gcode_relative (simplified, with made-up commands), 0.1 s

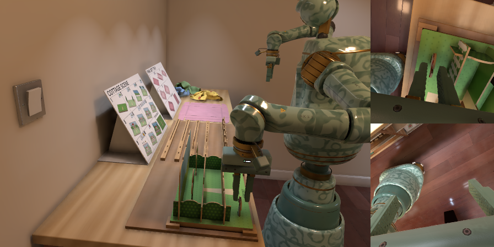R 283 -384 231, -1 0 -100, 0 -100 0, 110. L 224 620 80, 0 0 -100, 96 29 0, 17. Base. Camera 143 1210 461, 35 -88 -32, -92 -39 3

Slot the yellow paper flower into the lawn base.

T2 G91 G1 X5.1 Y-9.8 Z11.2
